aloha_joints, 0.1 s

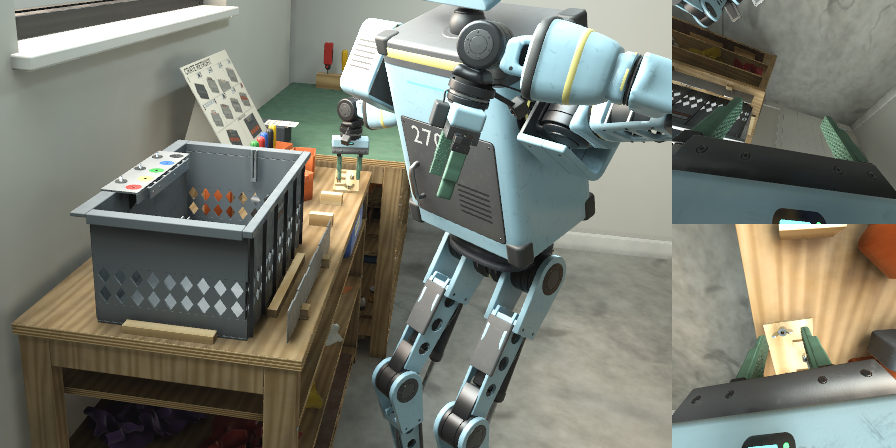R joints -46 16 75 86 67 -81 51, -181 -668 55, -1 0 -100, 82 -57 -1, 46. L joints 143 66 -99 132 -72 86 -152, 367 249 383, 16 -13 -98, 62 78 0, 110. Torso joints 457. Base. Camera 1143 991 703, -57 -74 -36, -80 60 5
[2.493, 1.146, -1.730, 2.300, -1.255, 1.502, -2.657, 1.00, -0.799, 0.277, 1.317, 1.493, 1.164, -1.422, 0.890, 0.42, 0.457, 0.000, 0.000, 0.000]

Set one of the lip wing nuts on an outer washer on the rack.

[2.493, 1.145, -1.730, 2.301, -1.255, 1.502, -2.656, 1.00, -0.790, 0.280, 1.307, 1.471, 1.159, -1.408, 0.869, 0.42, 0.457, 0.000, 0.000, 0.000]
